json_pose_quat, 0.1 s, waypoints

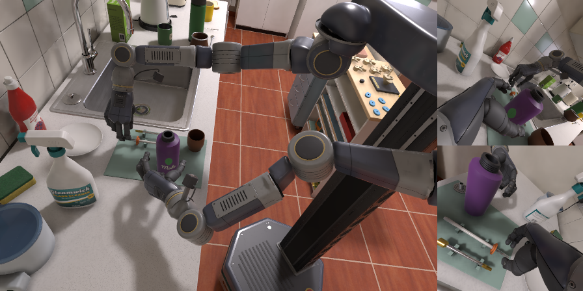R 566 -434 63, -5 -7 -100, 49 87 -8, 29, tips 15 25 124, 23 69 125, 6 69 125, -10 40 66, -21 39 60. L 506 -251 103, -49 -83 -25, -86 51 0, 88, tips 15 4 124, 24 -98 126, 6 -98 125, -10 -40 66, -21 -39 60. Base. Camera 661 214 720, -39 -56 -73, -89 43 14
{"right": {"position": [0.566, -0.434, 0.063], "rotation": [0.013, -0.256, -0.966, 0.038], "gripper": 0.029, "thumb": [0.015, 0.025, 0.124], "index": [0.023, 0.069, 0.125], "middle": [0.006, 0.069, 0.125], "ring": [-0.010, 0.040, 0.066], "little": [-0.021, 0.039, 0.060]}, "left": {"position": [0.506, -0.251, 0.103], "rotation": [0.533, 0.392, -0.686, 0.304], "gripper": 0.088, "thumb": [0.015, 0.004, 0.124], "index": [0.024, -0.098, 0.126], "middle": [0.006, -0.098, 0.125], "ring": [-0.010, -0.040, 0.066], "little": [-0.021, -0.039, 0.060]}, "base": [0.000, 0.000, 0.000]}

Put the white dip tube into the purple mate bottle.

{"right": {"position": [0.566, -0.436, 0.032], "rotation": [0.013, -0.255, -0.966, 0.038]}, "left": {"position": [0.487, -0.285, 0.093], "rotation": [0.533, 0.393, -0.685, 0.304], "thumb": [0.015, 0.005, 0.124], "ring": [-0.010, -0.040, 0.065]}}
